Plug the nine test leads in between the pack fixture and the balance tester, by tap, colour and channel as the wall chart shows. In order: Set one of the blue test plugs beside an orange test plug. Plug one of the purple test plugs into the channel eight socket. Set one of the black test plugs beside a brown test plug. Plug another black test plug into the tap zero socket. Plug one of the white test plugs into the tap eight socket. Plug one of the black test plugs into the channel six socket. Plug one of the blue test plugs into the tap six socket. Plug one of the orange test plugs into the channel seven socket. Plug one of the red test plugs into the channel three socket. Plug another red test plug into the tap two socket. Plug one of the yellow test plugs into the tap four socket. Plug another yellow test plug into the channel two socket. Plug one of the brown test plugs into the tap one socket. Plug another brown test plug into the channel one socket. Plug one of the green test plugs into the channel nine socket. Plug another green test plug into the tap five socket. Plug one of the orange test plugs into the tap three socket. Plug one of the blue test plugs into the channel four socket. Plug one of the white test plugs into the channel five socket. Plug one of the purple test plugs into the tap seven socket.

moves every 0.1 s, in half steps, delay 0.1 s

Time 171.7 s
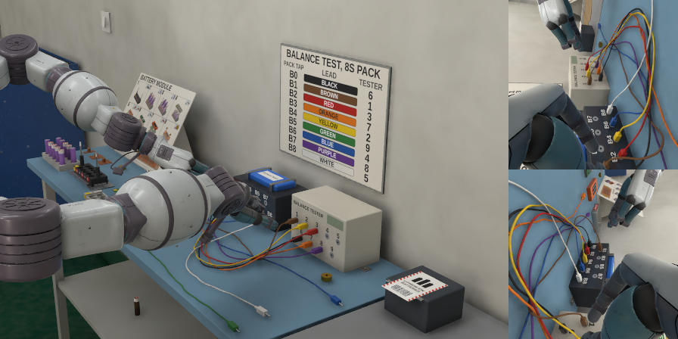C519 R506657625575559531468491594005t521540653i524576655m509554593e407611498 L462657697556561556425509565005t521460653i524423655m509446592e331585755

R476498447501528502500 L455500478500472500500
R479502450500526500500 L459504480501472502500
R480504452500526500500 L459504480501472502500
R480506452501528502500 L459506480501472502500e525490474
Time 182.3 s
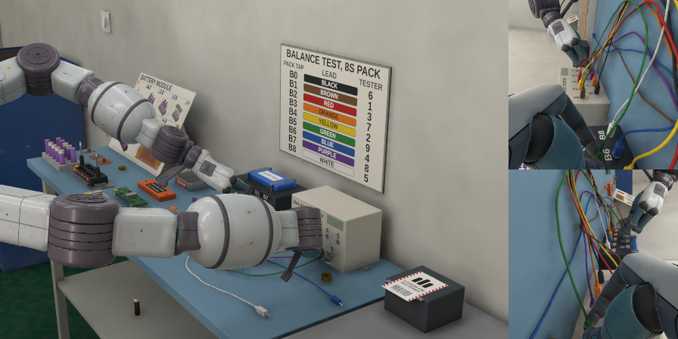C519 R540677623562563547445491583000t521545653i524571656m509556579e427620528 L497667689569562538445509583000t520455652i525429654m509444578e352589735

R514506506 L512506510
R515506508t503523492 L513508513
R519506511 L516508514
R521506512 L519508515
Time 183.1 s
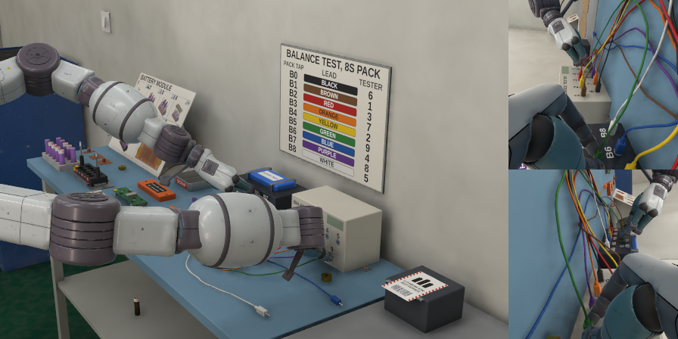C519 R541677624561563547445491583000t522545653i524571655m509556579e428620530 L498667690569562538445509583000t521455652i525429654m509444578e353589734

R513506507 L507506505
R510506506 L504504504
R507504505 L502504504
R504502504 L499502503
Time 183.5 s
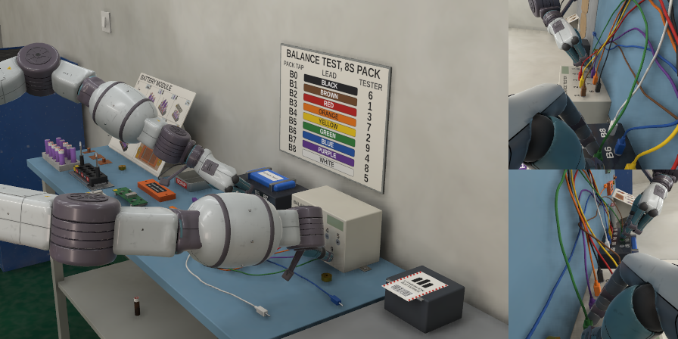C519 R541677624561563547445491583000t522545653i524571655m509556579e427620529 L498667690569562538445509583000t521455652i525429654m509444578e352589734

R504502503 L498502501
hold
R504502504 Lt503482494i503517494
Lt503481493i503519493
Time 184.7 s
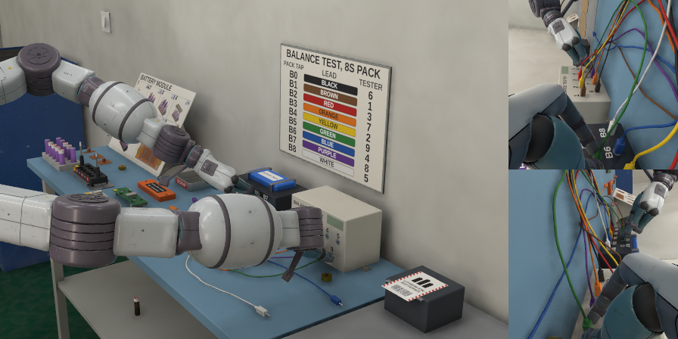C519 R541677624562563547445491583001t522543653i524573656m509556579e427620528 L498667690569562539445509583000t520455652i524428654m509444578e352589735

R493502495501500497500t500496500i499505500m500499503
Rm500498505
Rt500499500i500502500m500499509
Rm500501506
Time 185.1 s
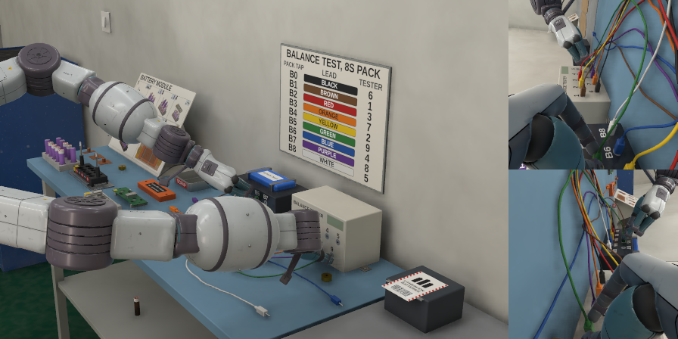C519 R540677623563562548445492583006t521539653i523578655m509554584e426620526 L498667690569562539445509583000t520455652i524428654m509444578e352589735

Rm500500504
R499502498m500500503
R498504496i500499500m500500503
Rm500500503
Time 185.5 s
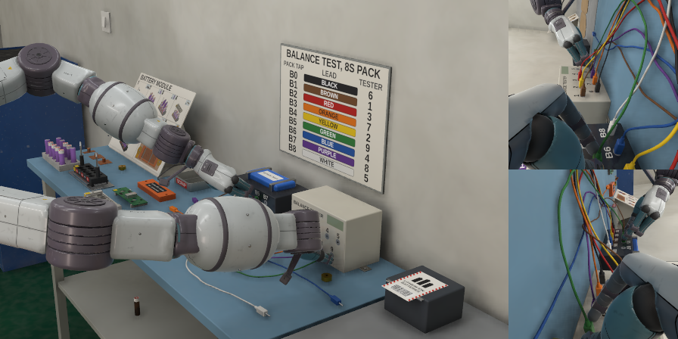C519 R540678623563562548445492583006t521539653i524577655m509554589e426620526 L498667690569562539445509583000t520455652i524428654m509444578e352589735

Rm500500503
hold
hold
Rt500504500i500495500
Rt500505500i501493500
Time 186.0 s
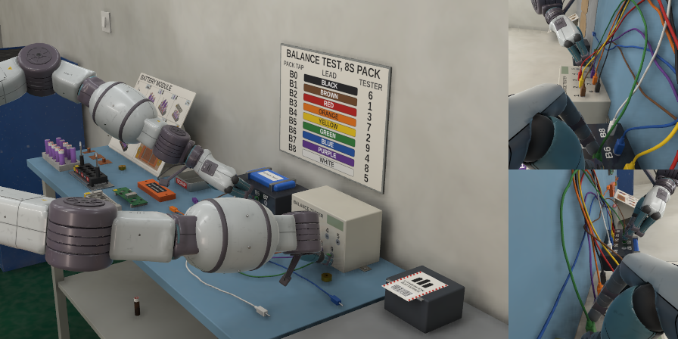C519 R539678622563562548445492583003t521541653i524574656m509554593e426620526 L498667690569562539445509583000t520455652i524428654m509444578e352589735

Rt500505500i501493500
Rt500505500i500499499
Rt500504499i501493498 Lt503489497i502511496
Rt501512496i502484495m500500497 Lt503487497i502513496
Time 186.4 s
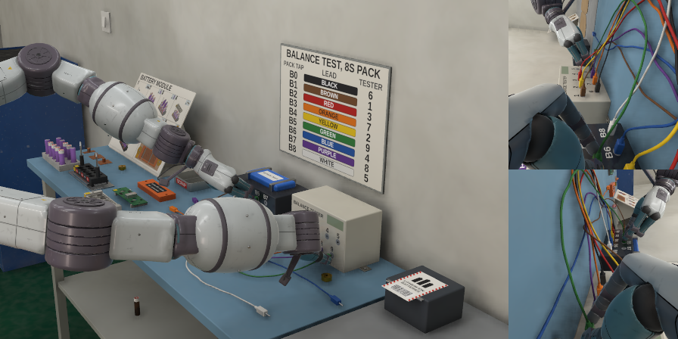C519 R539678622563562548445492583000t521544654i524573656m509554592e426620526 L498667690569562539445509583000t520455652i524428654m509444578e352589735

Rt502519493i504475491m500499496 Lt503492498i501508497
Rt503522492i505475490
Rt503523492i505475490m500500496
Ri503475490m500500496
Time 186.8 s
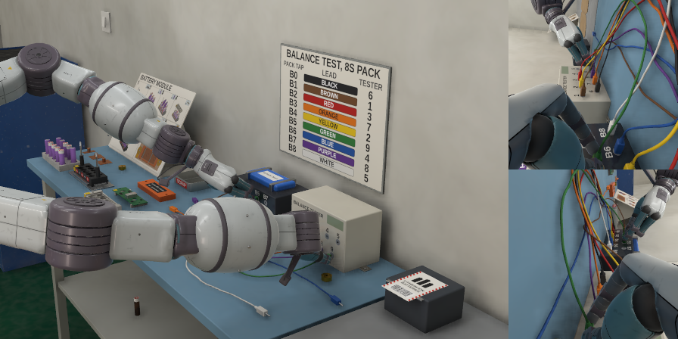C519 R540678622563562548445492583000t519548652i536567655m509554587e426620526 L498667690569562539445509583000t520455652i524428654m509444579e352589735

Ri495475489m500500496
Rt506518493i493480491m500500496
Lt503489497i502511497
R501496506t508519493i495480491m500500496 Lt502491498i501509498
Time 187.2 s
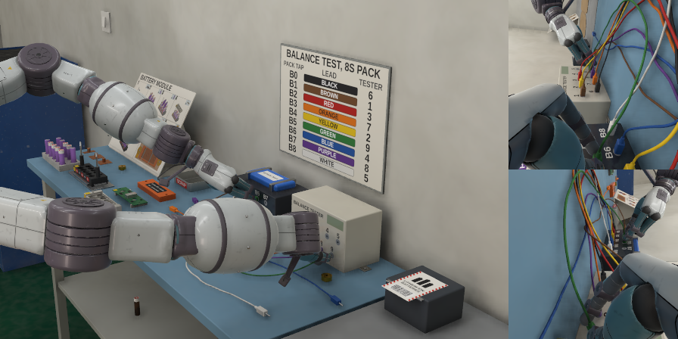C519 R539678622562562548445492583000t513548651i530566655m509554583e425620525 L498667690569562539445509583000t520455652i524428654m509444579e352589735

R505492506 Li502510497
R508494507 Li501509497
R508498507m500501498
R509500509
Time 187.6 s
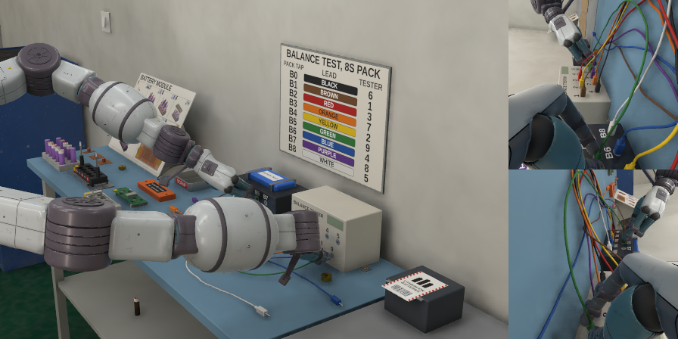C519 R539678622562562548445492583000t515549651i534565655m509554580e426620526 L498667690569562539445509583000t520455653i524428655m509444579e352589735

R512500510
R513500513t508514496i494485494m500501500 L500502500t503490497i502510497
R516500514t508509498i493489496m500501501 Lt503488496i502512496
R519500515t508505499i494491496m500500503 Lt503486495i502514495
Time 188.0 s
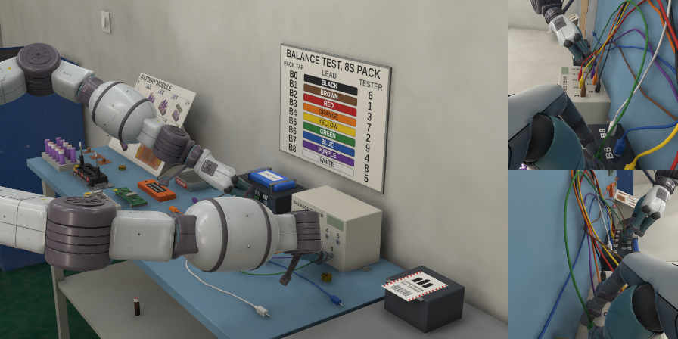C519 R539678622562563548444492583000t514548651i529568656m509556579e426620527 L498667690569562539445509583000t520455653i524428655m509444579e352589735

R523496515t508508498i497488495m500499504 Lt503484494i502517494
R520500513t506511497i500484494 Lt503482494i503519493
R512502505 Lt504484495i503517494
R507500501t503515496i503482494 Lt504483494i503519493
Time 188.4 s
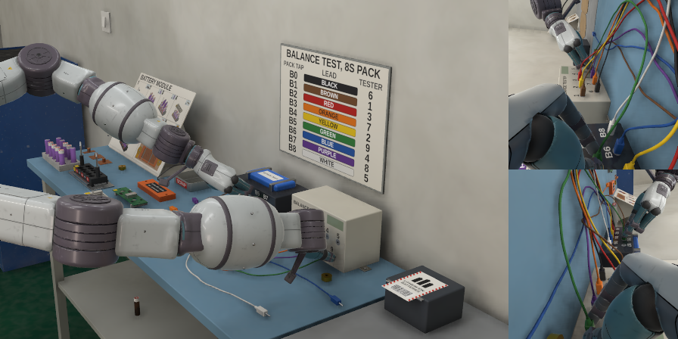C519 R542678625562562548444492583000t520545653i525571656m509555583e428621530 L498667690569562539445509583000t520454652i524428655m509444579e352589735

R504500500 Lt504480493i504521492
R501500497t503517495i503480493
R498498496 Lt503486496i502515495
R496498496t504518494i503478492m500500499 Lt503493498i501509497m500500499
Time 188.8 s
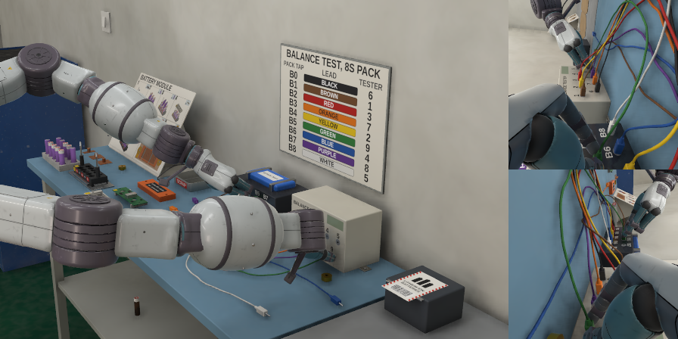C519 R542678624562562548445492583000t519545653i525571656m509555583e427621530 L498667690569562539445509583000t520454652i525428655m509444579e352589735

R493496495t504519493i503477491 Lt503491497i501511496
R493496495 Lt503488496i502513495
R493496495t505521493i504476491m500501498 Lt503485495i502516494m500501501
R495496494t506522492i505475490 Lt504483494i503518493
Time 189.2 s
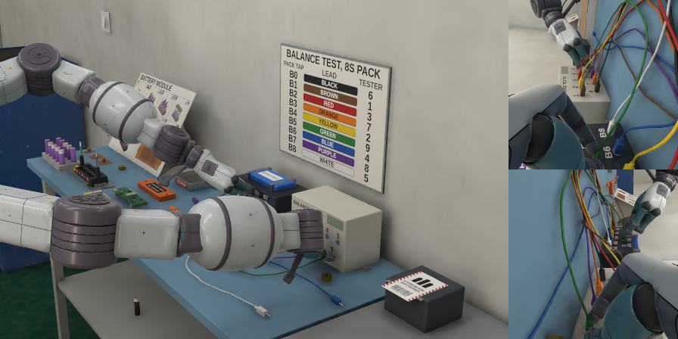C519 R541678624563562548445492583000t518545653i524570656m509555581e427620529 L498667690569562539445509583000t520455652i524428654m509444578e352589735

R495496494 Lt504481493i503520492
Rt505523492i501473489m500500499 Lt504480493
Rt508522492m500500499 Lt504486496i503515495m500499499
Rt511521492 Lt503493498i501508497
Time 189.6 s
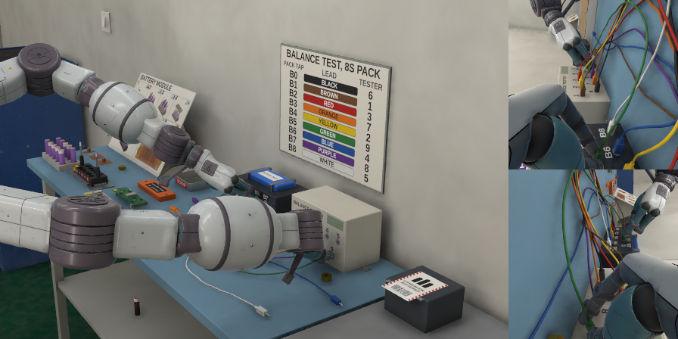C519 R541678623563562548445492583000t513548652i532567656m509556580e427620528 L498667690569562539445509583000t520454652i524428654m509444579e352589735

Rt514521493m500500499
hold
R503496501t508511497i498486494
R506496504t500501500i501500500m500500501
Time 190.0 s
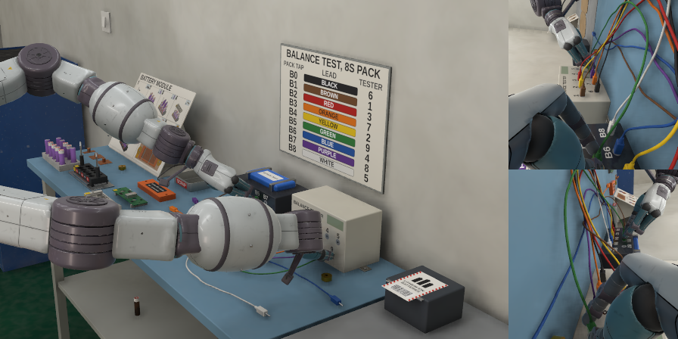C519 R541678623562562548445492583000t513547652i529568656m509555579e427620528 L498667690569562539445509583000t520455652i524428654m509444578e352589735

R509496504t500500499i501500500
Rt500499500i501500500
Ri500499499
Rt500498500
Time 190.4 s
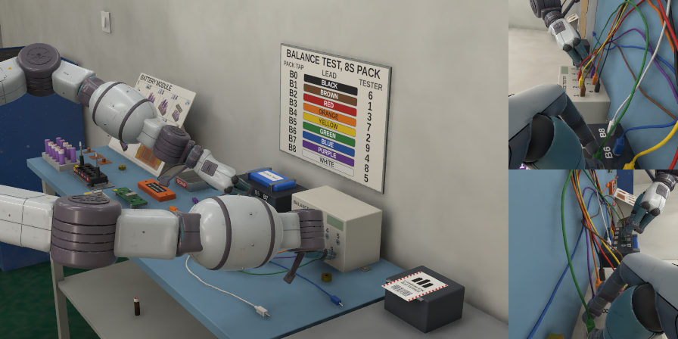C519 R542678624562562548445492583000t514547652i531571657m509556580e427620529 L498667690569562539445509583000t520455652i524428654m509444578e352589735

Rt500494500i499503499
Rt504490501i498507499m500499506
Rt506489501i495507498m500500507
Rt508491502i494504498m500500507
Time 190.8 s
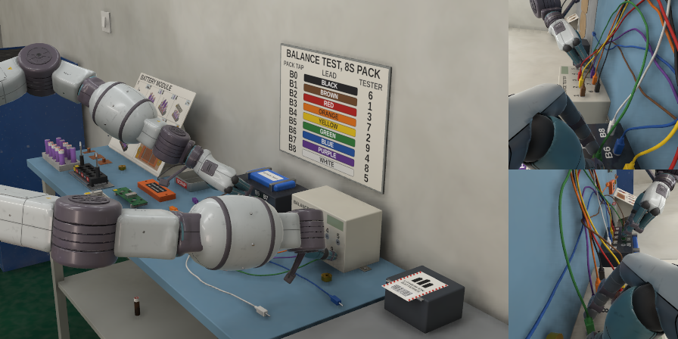C519 R542677624563562548445492583010t519537652i527578655m509555586e427620529 L498667690569562539445509583000t520455652i524428654m509444578e352589735

Rt504499501i496500500m500500507
Rt501504501i497498501
Rt500505500m499500504
hold
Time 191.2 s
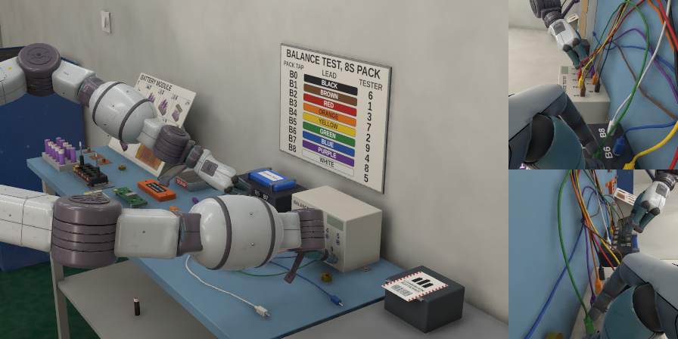C519 R542678624563562548445492583007t521538654i523577655m509555592e427620529 L498667690569562539445509583000t520455652i524428654m509444578e352589735

R497500499m500500501
R494500496
R493500495
R494500496i500499499
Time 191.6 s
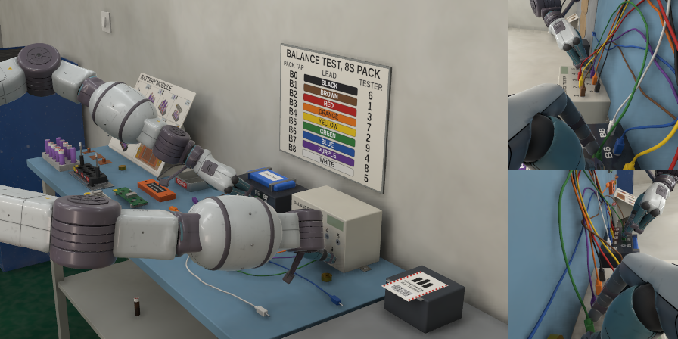C519 R541678623563562548445492583006t521539653i523577655m509555593e427620528 L498667690569562539445509583000t520455652i524428654m509444578e352589735

hold
R497500499
hold
hold
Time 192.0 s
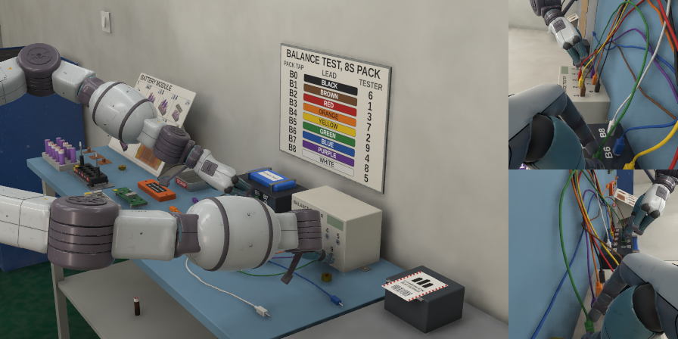C519 R540678623563562548445492583006t521539653i524577655m509555593e426620527 L498667690569562539445509583000t520455652i524428654m509444578e352589735

R497500499t500502500i500499500
R496500500t500505500i500496501
Rt500505500
Rt500505500i501495500
Rt500504499i501494498
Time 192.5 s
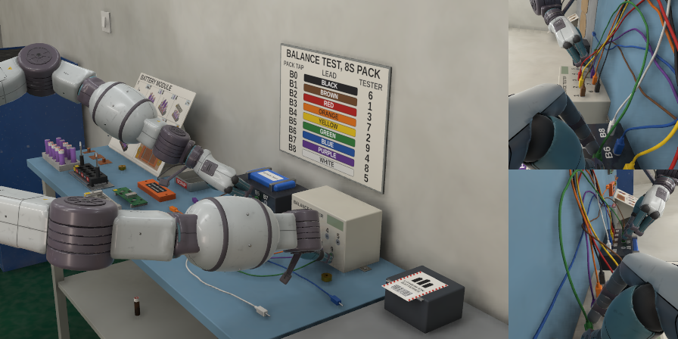C519 R540677623563562548445492583001t522543654i524574656m509555593e426620527 L498667690569562539445509583000t520455652i524428654m509444578e352589735

Rt501512496i502486495m500500497
Rt502520492i504479492m500499496
Rt502523491i504478491
R500500500i504477491m500500496
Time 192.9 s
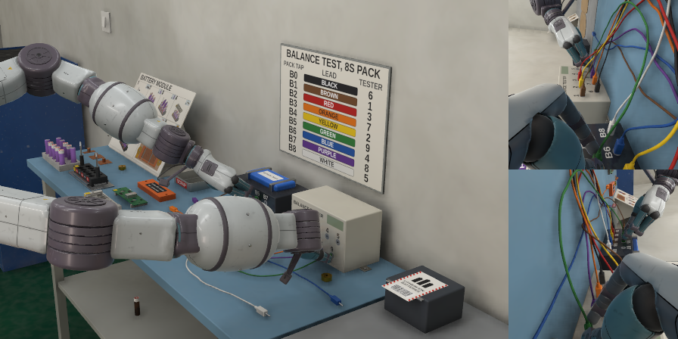C519 R540678623563562548445492583000t522545653i525572655m509554590e426620527 L498667690569562539445509583000t520455652i524428654m509444578e352589735

R501500502m500500496
R504500503t503522492m500500496
R505502502m500500496
R508502503
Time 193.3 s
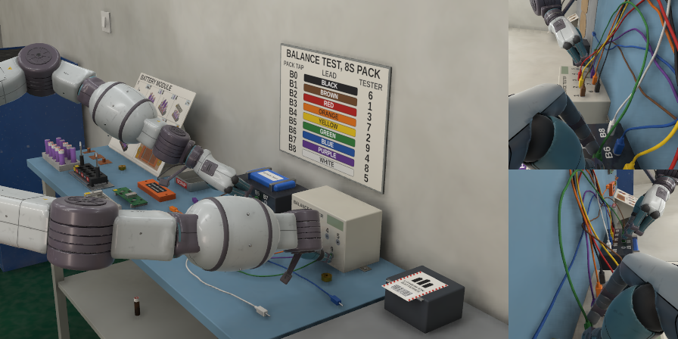C519 R540678623563562548445492583000t522545653i524572655m509554585e426620527 L498667690569562539445509583000t520455652i524428654m509444578e352589735

R509502504m500500496 Lt503489497i502511497m500501501
R512502505 Lt502487496i502513496
R512502505m500501497 Lt503485495i503516495
Lt503483494i503518493
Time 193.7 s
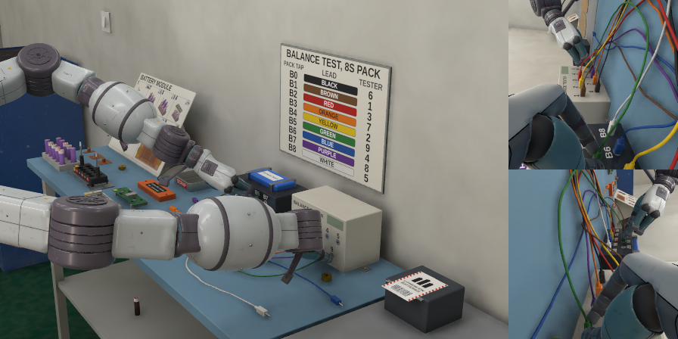C519 R541678624562562548444492583000t523545653i524572655m509554581e427620529 L498667690569562539445509583000t520455652i524428654m509444579e352589735

Lt503481493i503520492
R505502502 Lt504480493i503520492
R501502502
R498502501 Lt504483494i503517494
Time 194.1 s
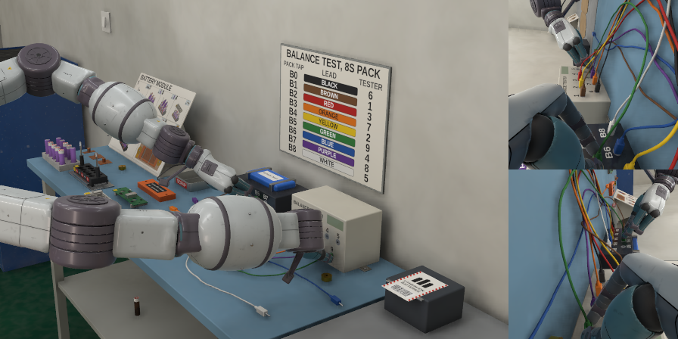C519 R541678624562562548444492583000t523545653i524572655m509555579e427620528 L498667690569562539445509583000t520455652i524429654m509445579e352589735

R497500499 Lt503489497i502511497m500499499
Rt501519493i503481493m500501499 Lt503492498i501508498
Rt500513496i502488496
Rt500510497i502490497 Li501509497
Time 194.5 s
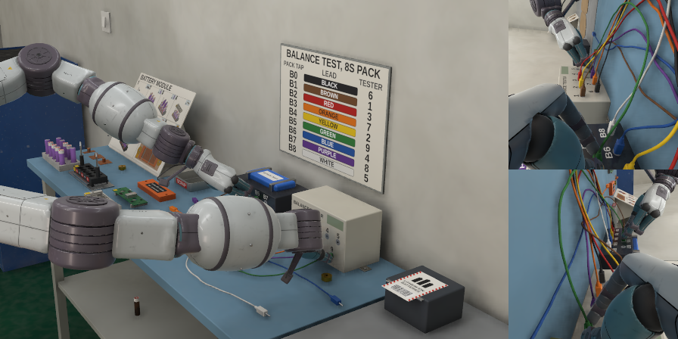C519 R540678624563562548445492583000t522544653i524572655m509556579e427620528 L498667690569562539445509583000t520455653i524428655m509444578e352589735

Lm500500501
R499500498t500508498i501493498 Lt502494498i501507498
Rt500503499i500497499 Lt500498499i500502499m500501500
Rt500500499i499500500 Lt500501500i500499500m500500499
Rt500499500
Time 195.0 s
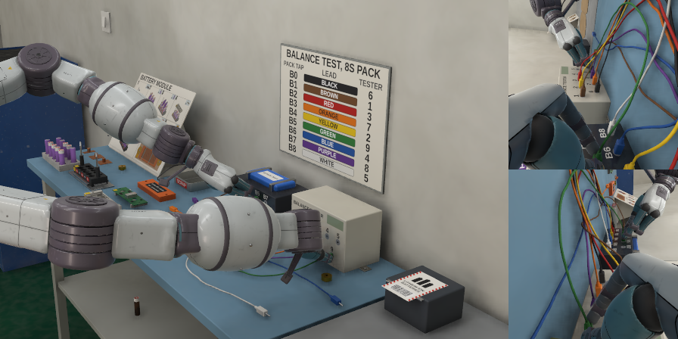C519 R540678624563562548445492583001t522543653i524573655m509556578e426620528 L498667690569562539445509583000t520456652i524427655m509444578e352589735

Ri500500499 Lt500501500i500499500
Rt500499500i500501499 Li500499500
Rt501498500i500502500 Lt501502500i500498500
Ri500502500 Li500498500
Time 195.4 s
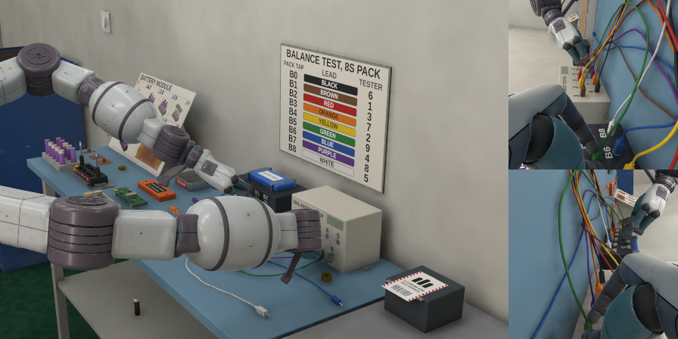C519 R540678624563562548445492583003t522542653i524575655m509556578e426620527 L498667690569562539445509583002t520457653i524426655m509444578e352589735

Lm500500501
Rt500499500m500498504 Lt500501500m500501506
R498498501t499499500m500499504 L497498499t501501500m499500508
R493490495m500500507 L491488496m499501510
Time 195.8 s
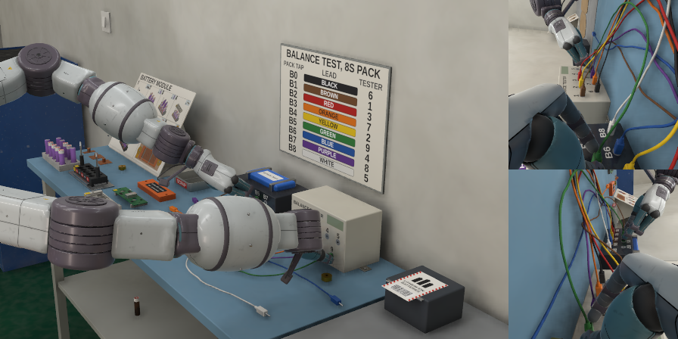C519 R540678624563562548445492583005t522540653i524576655m509555582e426620527 L497667690569562539445509583004t520459653i524424655m509445583e352589735

R487476487m500500504 L481476494t501501501m500500505
R479460470500506500500m500497506 L459464494500494500500m500500503
R472452458501514502500m500498505 L439458495500486500500m500500503e466462526
R477458458502526499500m500499505 L437464500500476500500m500500503
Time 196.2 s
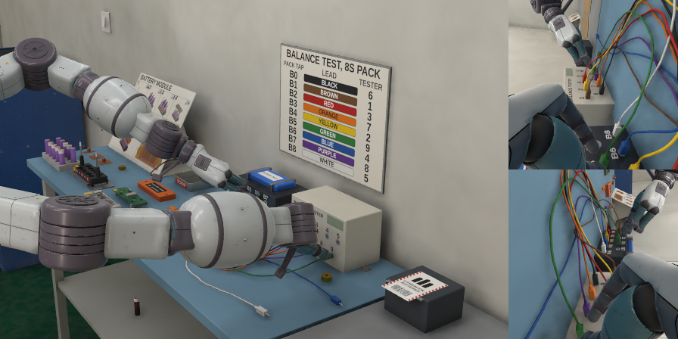C519 R536670618565562544449492586004t522540653i524576655m509553589e422616518 L490660689567562542441509580005t521460654i524424655m509445589e347583739

R485472465502534499500 L446480504500466500500e482494518
R493486472500536500500m500501502 L458494510501462502500m500500502e492514515
R498490474500536500500m500501502 L462500512501462502500m500501502e500510504
R499490476500536500500 L462500514501460502500e507500492
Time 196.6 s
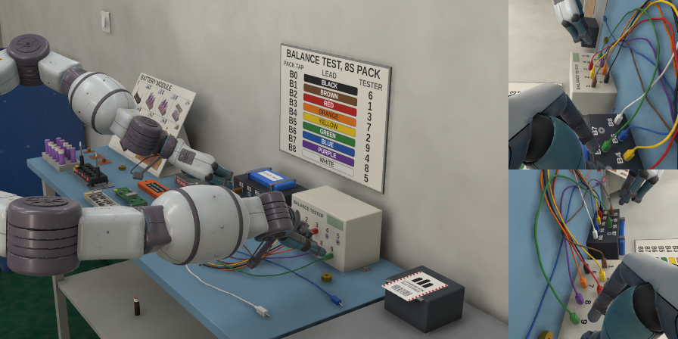C519 R535666611574562526473492596005t522540653i524576655m509554592e414612507 L479657692554562557423510563005t521460654i524424655m509445592e344584742

R499490476500536500500 L462500512503462501500e511496486
R499492480502530499500e487470487 L467502510503466501500e513494482
R502496486502526499500e492472493 L476504510500472500500e513496482
R502502486500524500500e496466500 L482508509501476502500
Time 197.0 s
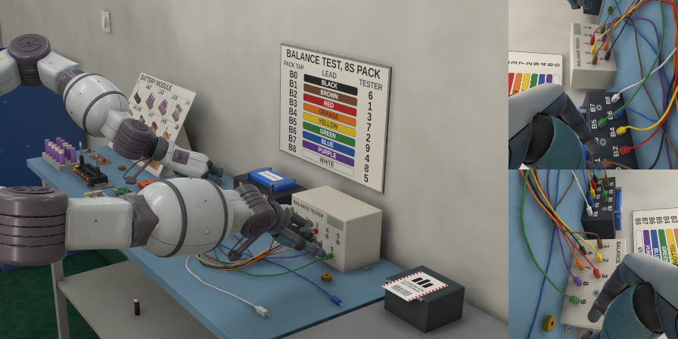C519 R535664605578562509495491600005t522540653i524576655m509554593e411605504 L471657695539562568410510543005t521460654i524424655m509446593e346583740

R503498487500520500500e498460505 L484508508501478502500
R502496490500518500500e498466505 L486502507502480499500
R500500491500516500500e498486501 L486504507500482500500
R501500493500516500500e498504496 L486502507501482502500
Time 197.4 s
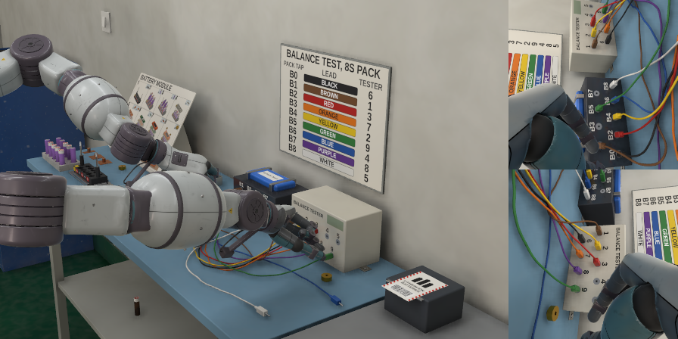C519 R535664603579562497510491599005t522540653i524576655m509554593e411599505 L467658697528562573405509528005t521460654i524424655m509446593e348583738

R504500489498520501500 L484504508501480502500
R506502486498528501500 L479508513501472502500
R509502482499534498500 L475512517500466500500
R511502481501536497500 L473514518502462499500
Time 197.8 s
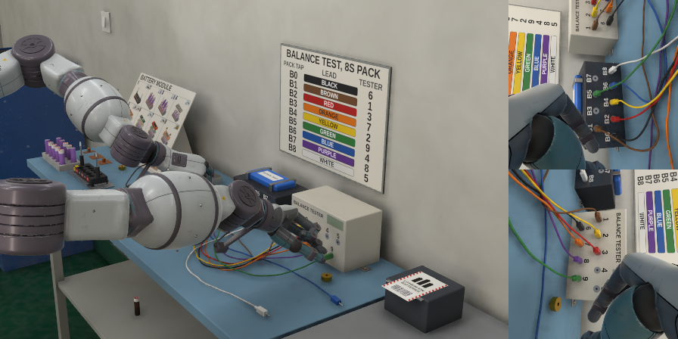C519 R536665599577562483527492596005t522540653i524576655m509554593e411604504 L462660700514562577401509511005t521460654i524424655m509446593e351583734

R509502482501538497500 L474514520501462502500e524512472
R509504482499538498500 L476514519501462502500e523508471
R512506483499538498500 L477514521501460502500
R512508483499538498500 L477518521503460501500
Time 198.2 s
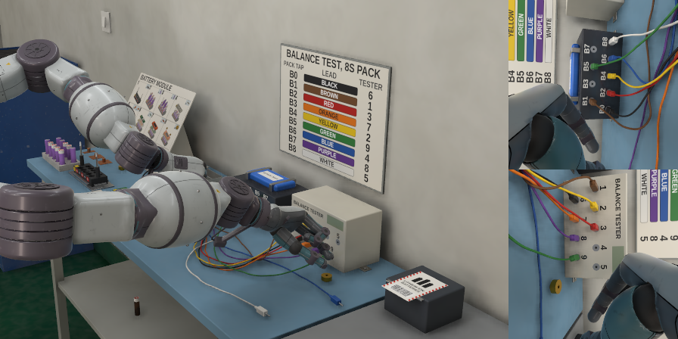C519 R538666594570562464552491585005t522540653i524576655m509554593e414606508 L456663704492562578402509483005t521460654i524424655m509446593e355586730

R513508485499538498500 L477518521503462501500
R513510485497538499500 L479520520501462502500
R513512487498538501500 L481520521501462502500e521524476
R514516488498538501500 L484524521501462502500e522528473
